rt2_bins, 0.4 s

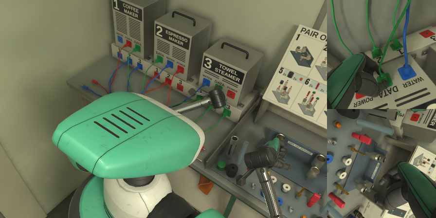R 518 -162 181, 62 -59 -51, 55 80 -25, 13, tips 15 27 124, 15 67 126, 6 43 74, -10 41 67, -22 40 59. L 650 262 142, 84 53 -6, 5 4 100, 1, tips 17 -37 124, 17 -60 126, 7 -45 62, -10 -43 56, -22 -42 51. Base. Camera -184 -305 983, 48 52 -71, 76 -64 4

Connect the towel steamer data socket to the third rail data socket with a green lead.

0 128 128 128 128 128 128 221 128 128 128 128 128 128 128 128 128 128 128 128 128 128 128 124 127 128 128 130 133 245 127 148 135 125 108 136 128 128 128 128 128 128 128 128 128 129 128 128
